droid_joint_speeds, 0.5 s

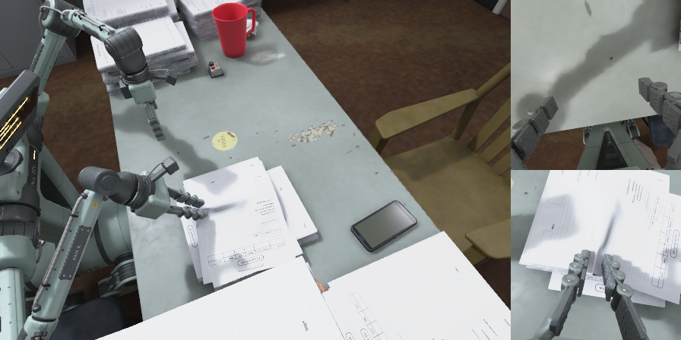R joints -44 107 79 119 93 -88 46, 515 -310 71, 57 0 -82, 0 -100 0, 21. L joints 134 13 -102 81 132 -97 66, 480 -23 99, 0 0 -100, 0 -100 0, 116. Torso joints 54. Camera 545 -694 712, 17 55 -81, 93 -36 -4

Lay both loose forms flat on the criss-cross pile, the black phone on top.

[0.03, 0.23, 0.10, -0.36, 0.10, -0.11, -0.13, 0.65, 0.00, 0.00, 0.00, 0.00, 0.00, 0.00, 0.00, 0.00, 0.000]
